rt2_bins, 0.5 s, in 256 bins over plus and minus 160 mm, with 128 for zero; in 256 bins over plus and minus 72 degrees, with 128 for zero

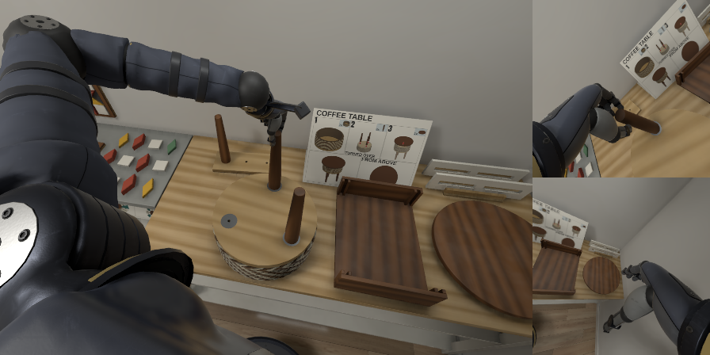R 442 -303 1451, 0 0 -100, 100 0 0, 96, tips 15 -12 123, 21 106 124, 4 106 125, -13 107 122, -28 104 102. L 541 338 1169, 0 0 -100, -97 -23 0, 19, tips 15 -23 125, 15 -71 126, 7 -43 74, -10 -40 66, -21 -39 59. Base. Head 37 52. Camera 110 46 1642, 49 37 -78, 60 -80 0

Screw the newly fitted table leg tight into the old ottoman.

0 128 128 128 128 128 128 0 128 128 128 128 128 128 128 128 128 128 128 128 128 128 128 128 129 129 128 128 231 204 128 128 128 128 128 128 128 128 128 128 128 128 128 128 128 128 128 128 128 128
